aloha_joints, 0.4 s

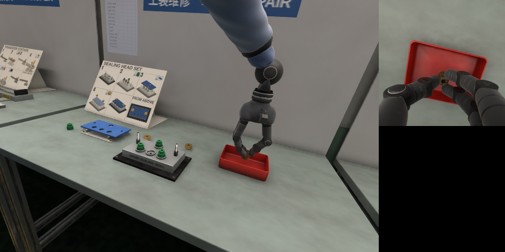R joints -22 122 -8 73 -66 37 -5, 589 -942 67, 0 0 -100, 0 100 0, 5, tips 0 -15 176, 15 14 178, -15 10 178. Torso joints 517. Base. Camera 10 -823 351, 92 15 -37, 21 -97 11
[-0.379, 2.134, -0.145, 1.275, -1.157, 0.653, -0.086, 0.03, 0.000, -0.015, 0.176, 0.015, 0.014, 0.178, -0.015, 0.010, 0.178, 0.517, 0.000, 0.000, 0.000]

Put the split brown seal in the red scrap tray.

[-0.398, 2.103, -0.136, 1.293, -1.129, 0.617, -0.064, 0.00, 0.000, -0.007, 0.174, 0.015, 0.006, 0.176, -0.015, 0.006, 0.176, 0.517, 0.000, 0.000, 0.000]
